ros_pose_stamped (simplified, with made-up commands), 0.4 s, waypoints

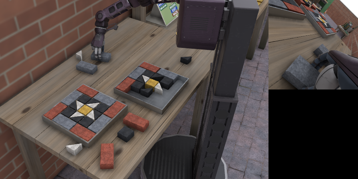R 526 -234 29, 0 0 -100, 13 99 0, 45, tips 13 11 104, 20 68 105, 5 68 105, -8 33 50, -18 33 45. Base. Camera 134 1152 1002, 11 -75 -65, -99 -15 0
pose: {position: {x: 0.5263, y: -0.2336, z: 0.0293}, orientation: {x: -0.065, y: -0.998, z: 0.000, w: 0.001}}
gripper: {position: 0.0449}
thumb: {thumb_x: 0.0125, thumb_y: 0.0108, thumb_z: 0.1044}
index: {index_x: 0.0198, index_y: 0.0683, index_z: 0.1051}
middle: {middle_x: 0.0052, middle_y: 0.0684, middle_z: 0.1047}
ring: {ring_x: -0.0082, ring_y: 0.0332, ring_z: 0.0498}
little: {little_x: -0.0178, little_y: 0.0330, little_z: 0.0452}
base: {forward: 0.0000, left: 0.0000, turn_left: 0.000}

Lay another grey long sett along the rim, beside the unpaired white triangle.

pose: {position: {x: 0.5262, y: -0.2338, z: 0.0500}, orientation: {x: -0.066, y: -0.998, z: 0.000, w: 0.001}}
gripper: {position: 0.0305}
thumb: {thumb_x: 0.0136, thumb_y: 0.0290, thumb_z: 0.1014}
index: {index_x: 0.0188, index_y: 0.0580, index_z: 0.1040}
middle: {middle_x: 0.0050, middle_y: 0.0581, middle_z: 0.1027}
ring: {ring_x: -0.0082, ring_y: 0.0347, ring_z: 0.0480}
little: {little_x: -0.0179, little_y: 0.0335, little_z: 0.0433}
base: {forward: -0.0001, left: 0.0001, turn_left: 0.000}
